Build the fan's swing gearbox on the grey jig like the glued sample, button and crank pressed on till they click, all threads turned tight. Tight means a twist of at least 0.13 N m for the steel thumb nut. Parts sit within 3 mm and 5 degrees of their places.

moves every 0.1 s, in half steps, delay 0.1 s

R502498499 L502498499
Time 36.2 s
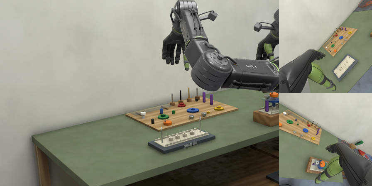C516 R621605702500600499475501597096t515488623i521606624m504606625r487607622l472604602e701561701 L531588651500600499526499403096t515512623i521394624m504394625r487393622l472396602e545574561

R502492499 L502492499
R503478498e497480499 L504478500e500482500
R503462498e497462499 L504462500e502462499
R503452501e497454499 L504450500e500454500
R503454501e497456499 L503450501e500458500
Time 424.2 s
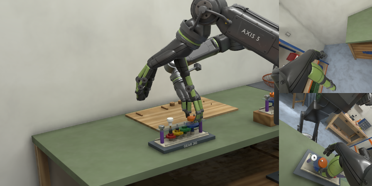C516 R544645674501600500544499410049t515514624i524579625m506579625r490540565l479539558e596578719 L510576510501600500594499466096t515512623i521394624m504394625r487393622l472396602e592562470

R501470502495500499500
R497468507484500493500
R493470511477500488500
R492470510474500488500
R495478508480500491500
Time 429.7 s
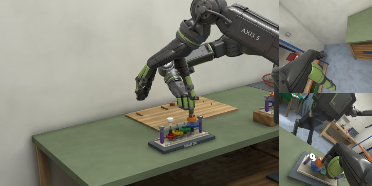C516 R541643674510597480543477413000t521544580i518542622m506543575r490540567l478539560e593584717 L510576511501600500594499466096t515512623i521394624m504394625r487393622l472396602e592561470

Ri499505502
R503500501
R507496503i499505502
R508494502502500499500
R505494501i499504501
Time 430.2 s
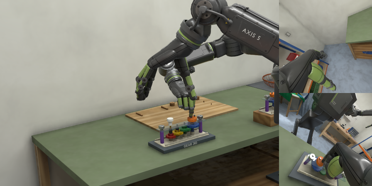C516 R542643675510598480543478412000t521544580i517548624m506543575r490540567l478539560e593584717 L510576511501600500594499466096t515512623i521394624m504394625r487393622l472396602e592561470

Ri500501500
hold
hold
Ri500502501
R502500503i500502501
R504504502
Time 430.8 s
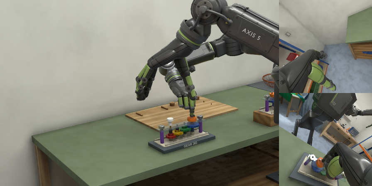C516 R542643675510598481543478412000t521544580i518546624m506543575r490540567l478539560e593584717 L510576510501600500594499466096t515512623i521394624m504394625r487393622l472396602e592561470

R503506501
R503504501
R501506502
R502506503i499500500
hold
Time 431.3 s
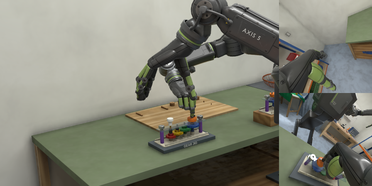C516 R542643675510598480543478412000t521544580i517549625m506543575r490540567l478539560e593584717 L511576510501600500594499466096t515512623i521394624m504394625r487393622l472396602e592561470

Ri499499500
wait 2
R501500502
R501492502i500498499
R498470501i500497499e501480502
R491450496i500499500
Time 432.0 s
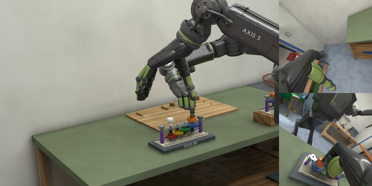C516 R542642675510598481543478412000t521544580i517547624m506543575r490540567l478539560e593582717 L510576511501600500594499466096t515512623i521394624m504394625r487393622l472396602e592561470

R464446480i500501500
R436456464
R421478454
R425498454e427502434
R445514463
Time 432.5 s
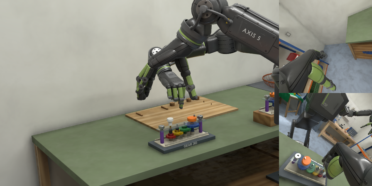C516 R527632667510598481543478412000t521544580i518546624m506543575r490540567l478539560e578580705 L510576510501600500594499466096t515512623i521394624m504394625r487393622l472396602e592561470

R468520477i500502501
R489514490
hold
R504498502
hold
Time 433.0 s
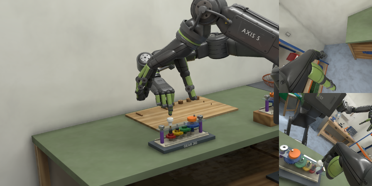C516 R521636662510598481543478412000t521544580i518547624m506543575r490540567l478539560e574582700 L511576511501600500594499466096t515512623i521394624m504394625r487393622l472396602e592561470

R501500502
R501504502
R502508503
R503510505
R504510502
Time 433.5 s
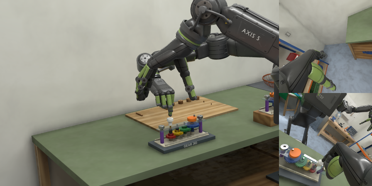C516 R521637663510598481543478412000t521544580i518547624m506543575r490540567l478539560e574583700 L510576510501600500594499466096t515512623i521394624m504394625r487393622l472396602e592561470

R503508501
R503506501
R503506501501502502500i499500500
R503508501
R502508503
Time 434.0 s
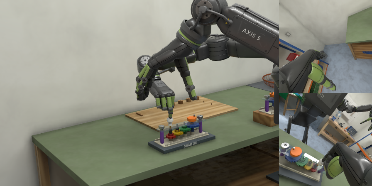C516 R521639662509598481543479412000t521544580i517548624m506543575r490540567l478539560e574584700 L511576510501600500594499466096t515512623i521394624m504394625r487393622l472396602e592561470

R502508503500500500500
hold
hold
R501514502
R501522502
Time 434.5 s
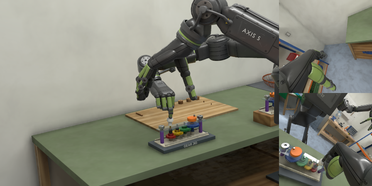C516 R521639663510598481543478412000t521544580i517548625m506543575r490540567l478539560e574584700 L511576510501600500594499466096t515512623i521394624m504394625r487393622l472396602e592561470

R501528502
R502534503
R500538504
R499542505i500501500
R499546505
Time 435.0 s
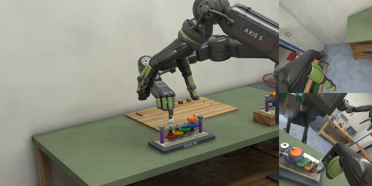C516 R521639662509597480543478412000t521544580i517547624m506543575r490540567l478539560e573585699 L511575510500600500594500466096t515512623i521394624m504394625r487393622l472396602e592561470

R500550504i499502501
R499552505i500501500
R500554507i500501500
R500556507
R494502506500500500500
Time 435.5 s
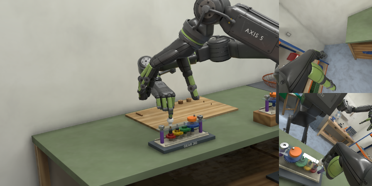C516 R521639662509597479543477413000t521544580i518546624m506543575r490540567l478539560e573585699 L512575510500600500594500466096t515512623i521394624m504394625r487393622l472396602e592561470

hold
hold
Ri500501500
hold
R506502499
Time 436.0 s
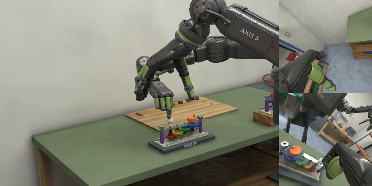C516 R520639663510597479543477413000t521544580i518545624m506543575r490540567l478539560e573585699 L510576511501600500594499466096t515512623i521394624m504394625r487393622l472396602e592561470

R508498502503500501500i499504501
R511494503504500500500
R508494502
Ri500502501
Ri500501500
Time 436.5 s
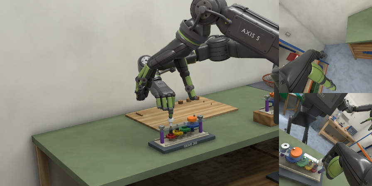C516 R521639663510598481543479412000t521544580i518546624m506543575r490540567l478539560e574585701 L510576511501600500594499466096t515512623i521394624m504394625r487393622l472396602e592561470

Ri500502501
R503496501
hold
R501498502
R499498503
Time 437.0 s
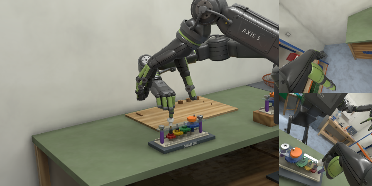C516 R521638662510598481543479412000t521544580i517548625m506543575r490540567l478539560e574584701 L510576510501600500594499466096t515512623i521394624m504394625r487393622l472396602e592561470

R499500503
R501502502
R503504501
R503504501
hold
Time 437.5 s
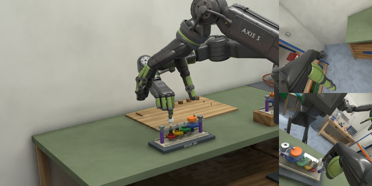C516 R521639663510598481543479412000t521544580i517548625m506543575r490540567l478539560e574585700 L510576510501600500594499466096t515512623i521394624m504394625r487393622l472396602e592561470

R502504503
hold
hold
R503496501i499499500
R504490502
R504492502
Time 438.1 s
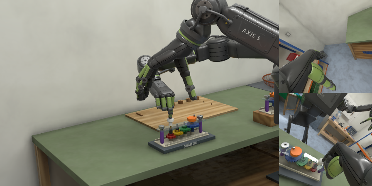C516 R521638663510598481543479412000t521544580i517547624m506543575r490540567l478539560e574585700 L510576511501600500594499466096t515512623i521394624m504394625r487393622l472396602e592561470

R503498501i500501500
R503504501
R503506501
R503504501
R503504501i500502501
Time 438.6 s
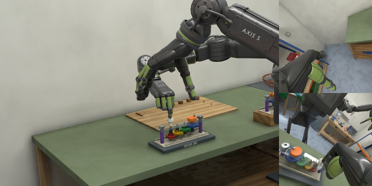C516 R521639663510598481543479412000t521544580i518546624m506543575r490540567l478539560e574585700 L510576510501600500594499466096t515512623i521394624m504394625r487393622l472396602e592561470

hold
hold
R504498502i499503501
R504490502e501488502
R503472501e498476501
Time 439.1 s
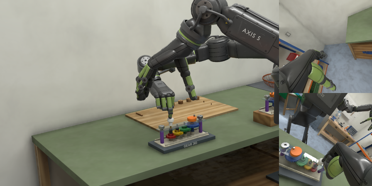C516 R521638663510598481543479412000t521544580i517548625m506543575r490540567l478539560e574584700 L510576511501600500594499466096t515512623i521394624m504394625r487393622l472396602e592561470

R503452501e502474503
R504432500501500502500i500499500e504468507
R507420500503500501500e506460506
R515408498507500503500
R526414496510500505500
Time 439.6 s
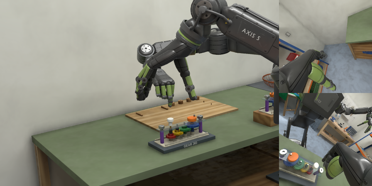C516 R521623663509598483543481412000t521544580i517548625m506543575r490540567l478539560e576574702 L510576510501600500594499466096t515512623i521394624m504394625r487393622l472396602e592561470

R536440494517500509500
R542472496521500511500
R537494496518500510500e531474524
R528506497514500508500e524480516
R518506499
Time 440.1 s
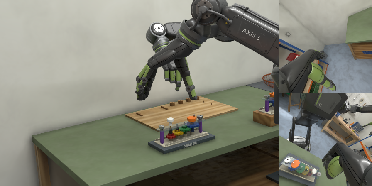C516 R530613662500600500544500410000t521544580i517548624m506543575r490540567l478539560e584565709 L511576511501600500594499466096t515512623i521394624m504394625r487393622l472396602e592561470

R507502500
hold
hold
hold
Rt500500508i499509503m500500504
Rt498491529i499528504m499502520r500499513l501498505
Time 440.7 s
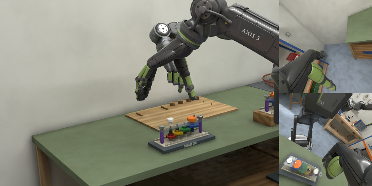C516 R531614662500600500544500410000t521544580i517548625m506543575r490540567l478539560e585565710 L510576511501600500594499466096t515512623i521394624m504394625r487393622l472396602e592561470

R503498501t495467543i501542503m498522542r499509538l500501526
Rt495449535i502545499m498555545r498545554l497525546
Rt496454517i502533496m499554530r498564541l493560538
Rt498471501i504518496m500539510r499550519l494563517
Rt499488497m500519500r500525501l498539499
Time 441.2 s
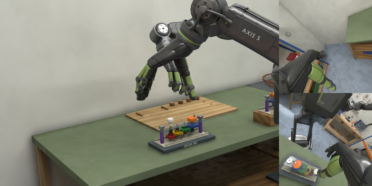C516 R531614661500600500544500410087t515495625i518601626m504593626r488588623l473575609e585565710 L510576510501600500594499466096t515512623i521394624m504394625r487393622l472396602e592561470

Rr500512498l500514495
Rl500506497
Rt500499500
Rm500501500
hold
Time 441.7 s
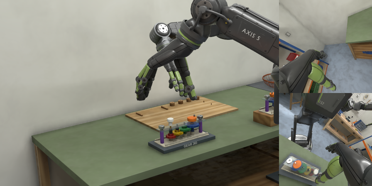C516 R531614661500600500544500410096t515487623i521606624m504606625r488606622l471604602e585565710 L510576510501600500594499466096t515512623i521394624m504394625r487393622l472396602e592561470

hold
hold
hold
hold
hold
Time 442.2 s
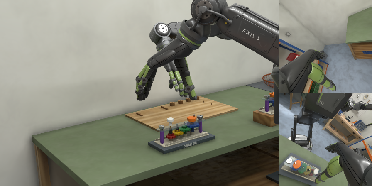C516 R531614661500600500544500410096t515488623i521606624m504606625r488607622l471604602e585565710 L510576510501600500594499466096t515512623i521394624m504394625r487393622l472396602e592561470

hold
hold
hold
hold
hold
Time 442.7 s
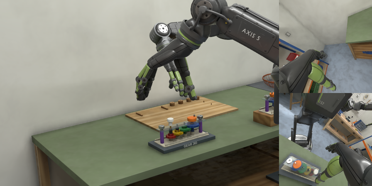C516 R531614661500600500544500410096t515488623i521606624m504606625r488607622l471604602e585565710 L510576510501600500594499466096t515512623i521394624m504394625r487393622l472396602e592561470

done
